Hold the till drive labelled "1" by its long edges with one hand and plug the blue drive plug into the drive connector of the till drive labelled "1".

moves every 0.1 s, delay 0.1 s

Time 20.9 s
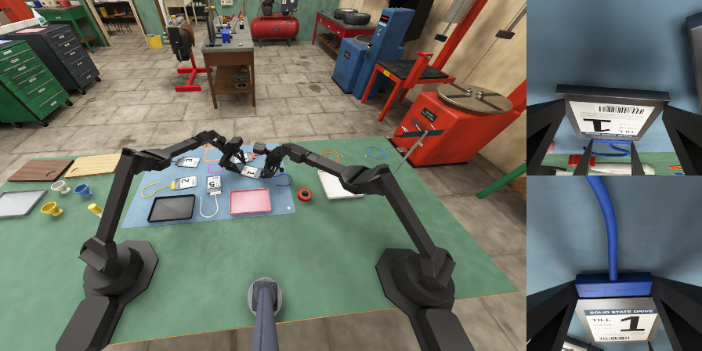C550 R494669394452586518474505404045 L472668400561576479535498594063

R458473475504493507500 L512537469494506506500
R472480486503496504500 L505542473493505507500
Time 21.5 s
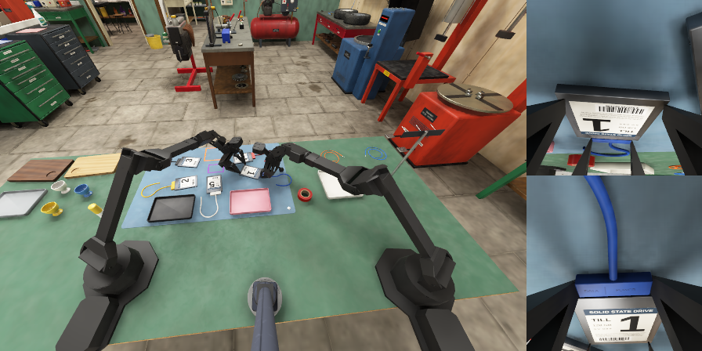C550 R494670394453587517474505404045 L472668400561576479535498594063

hold
R467477481504495506500 L510535473494506506500
R450469470506493510500 L520530468495508505500
R441464464507492512500 L522528467
R434461460508491513500
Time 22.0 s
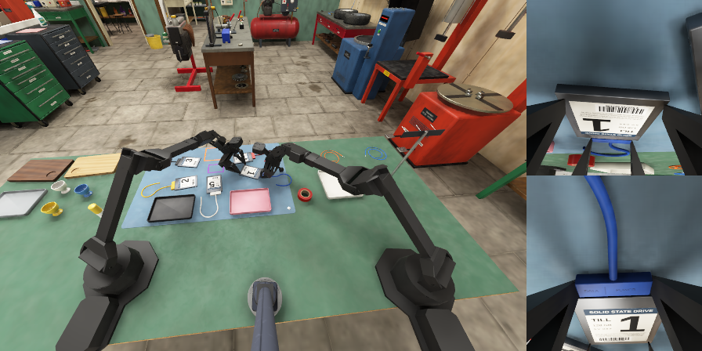C550 R494670394453587517474505404045 L472668400561576479535498594063

R435460459
R440461462507491512500 L521529468
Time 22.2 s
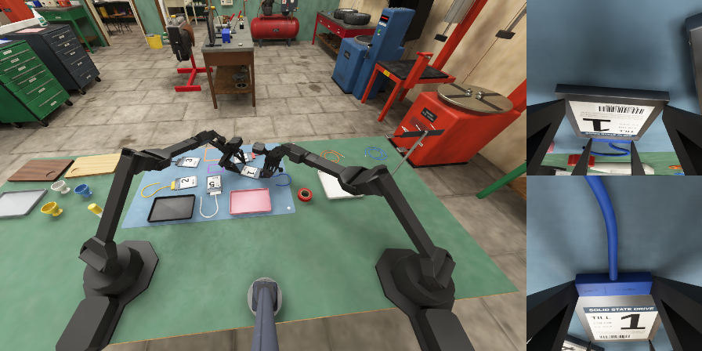C550 R493669394452586518473505404045 L472668400561576479535498594063

R459468476505494508500 L511535472494506506500
R481475491503498504500 L501541477493504507500
R497476501502500503500 L496541481494503508500
R508475509502502502500 L493539484
R511475511 L493539484494502508500
hold
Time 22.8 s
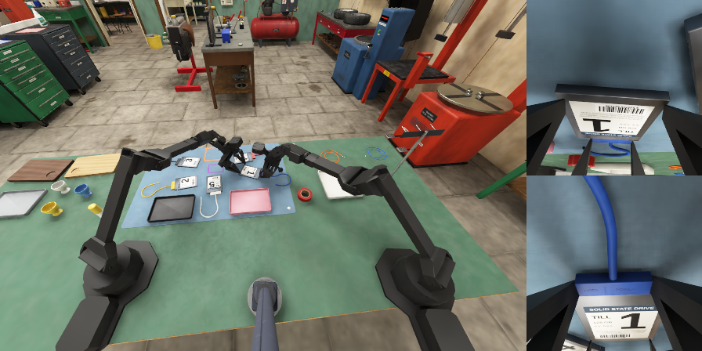C550 R493669394452586519473505404045 L472668400561576479535498594063

L492539485
R511475512502502501500
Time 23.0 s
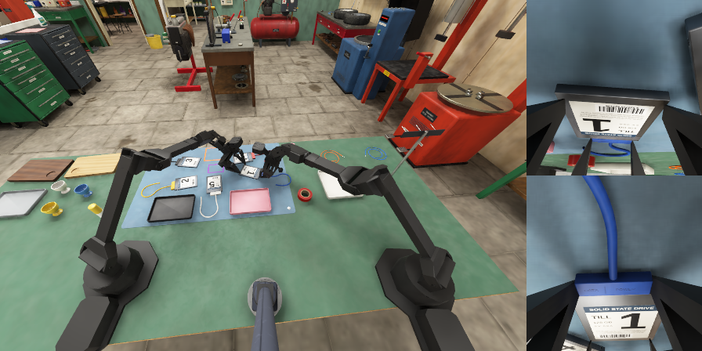C550 R493669394452586519472505404045 L472668400561576479535498594063

hold
hold
R506473510503502502515
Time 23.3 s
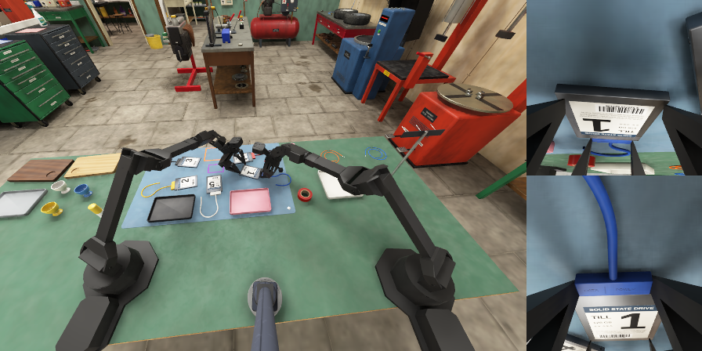C550 R493669394452586518473505404045 L472668400561576479535498594063

R502472508504501503500 L492536486494502507500
R498472507 L496522492497501504500
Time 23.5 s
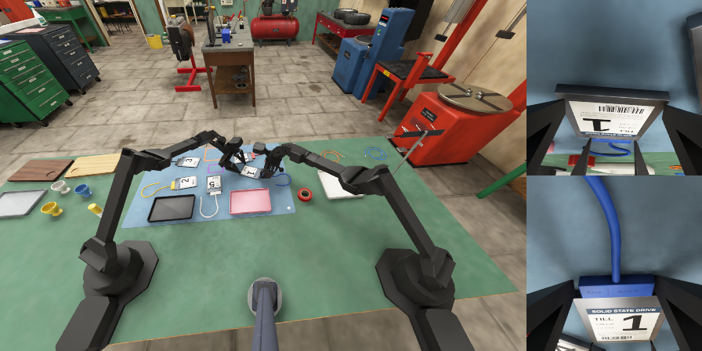C550 R494669395453586518472505404056 L472668400561576479535498594063

R494470504 L500505498499501501500
R494463503505500505500 L502488505502500499500
R494453503 L503472510505499498500
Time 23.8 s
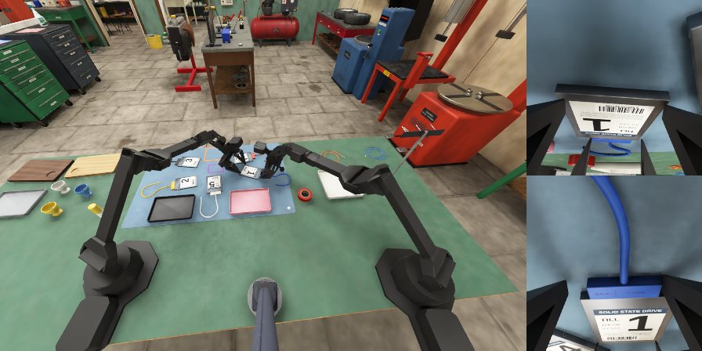C550 R495669395453586519472505404060 L472668400561576479535498594063

R498444500 L503462510
R504439497503500503500 L501454509505499497500
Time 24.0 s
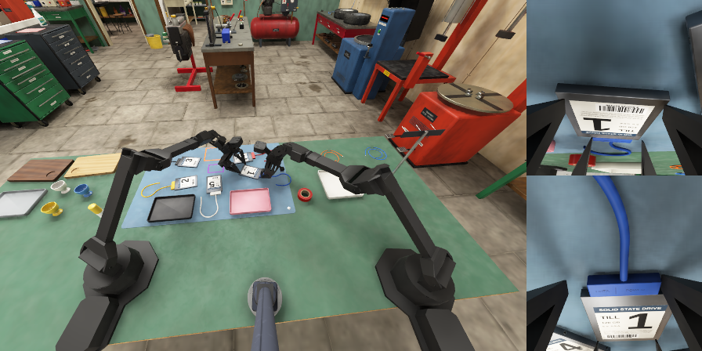C550 R495668395452586519472506404060 L472668400561576479535498594063

R510436496503500503500 L496443506
R514436496503499503500 L490433505
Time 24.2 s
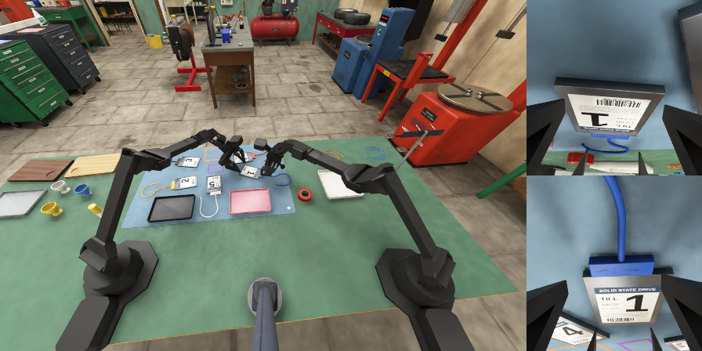C550 R495663395452586519472506404060 L472666401561576479535498594063

R517440498 L483432504505499497500
R518445499 L480437502504499498500
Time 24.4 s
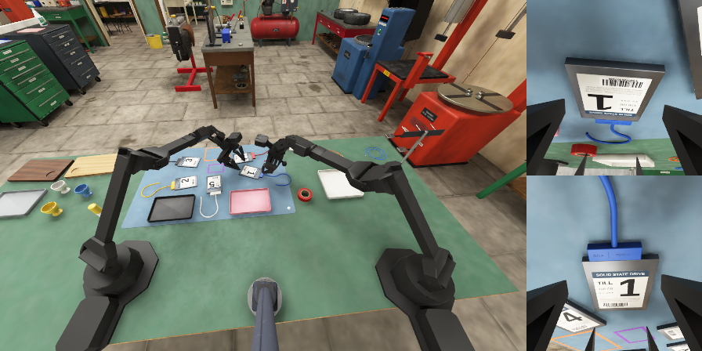C550 R497657393452586519473506404060 L472660400561576479535498594063

R515453500 L482449500
R510461500 L487460498
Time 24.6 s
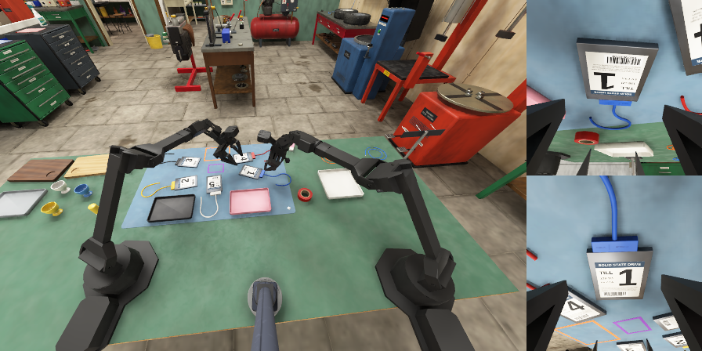C550 R500652392452586519473506404060 L469653401562576479535497594063

L493469499
R502472501
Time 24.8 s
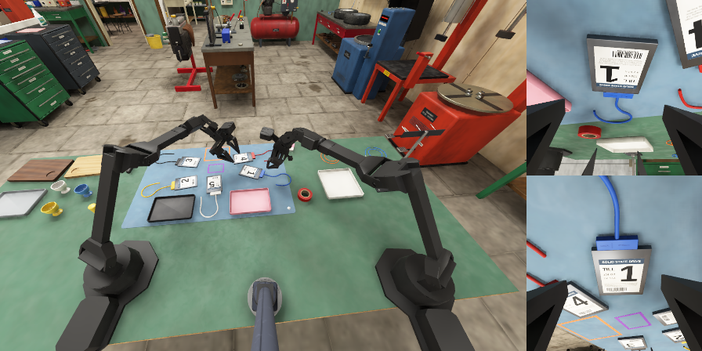C550 R502649392452586519473506404060 L466649400561576479535497594063

hold
hold
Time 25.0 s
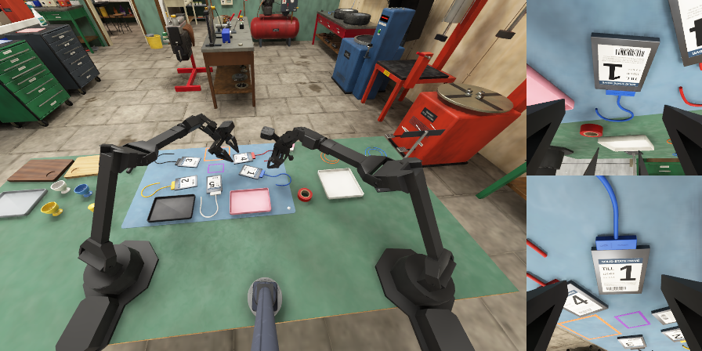C550 R502649392452586519473506404060 L466648400561576479535498594063

hold
hold
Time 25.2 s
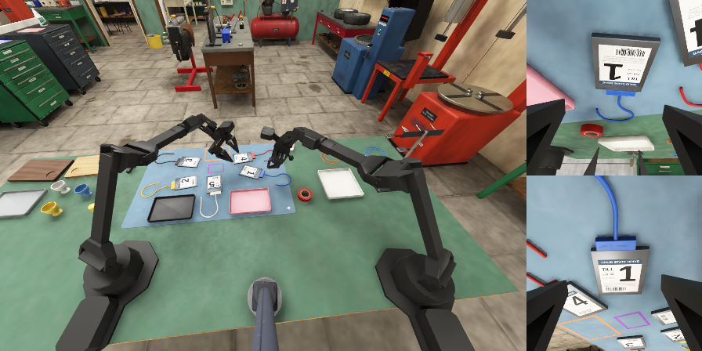C550 R502649392452586518473506404060 L466648400561576479535498594063

hold
hold
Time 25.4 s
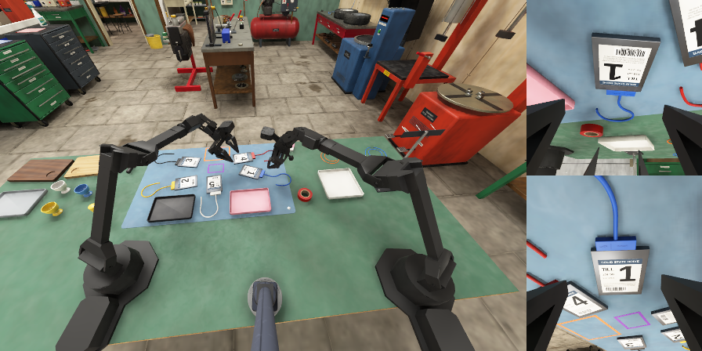C550 R502649392452586518473506404060 L466648400561576479535498594063

hold
hold
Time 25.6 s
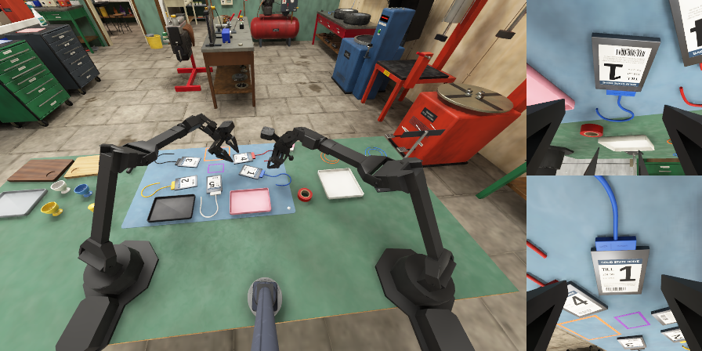C550 R502649392452586518473506404060 L466648400561576479535498594063

done
